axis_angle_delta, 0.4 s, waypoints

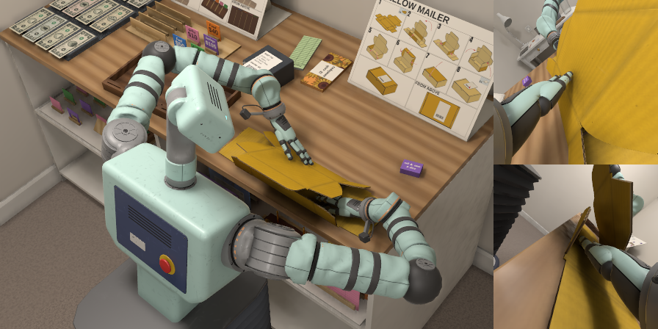R 444 -146 767, -4 29 -96, 10 95 29, 25, tips 47 87 62, 23 120 82, 4 129 85. L 491 91 832, -18 7 -98, -8 99 9, 27, tips 47 -87 63, 23 -123 77, 4 -130 85. Base. Camera -508 -832 2230, 47 50 -72, 67 -74 -8

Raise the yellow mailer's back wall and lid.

right position: 0.0 -0.2 -0.9; rotation: -0.95 0.30 -0.04 2.9; gripper: 1.0; thumb: 0.0 0.0 0.0; index: 0.0 -0.2 0.2; middle: -0.3 -2.3 1.8
left position: -0.2 0.0 -0.5; rotation: 0.66 0.05 -0.75 2.2; gripper: 1.2; thumb: 0.0 0.0 0.0; index: 0.8 0.8 0.9; middle: 0.3 0.3 0.3
base: 0.0 0.0 0.0
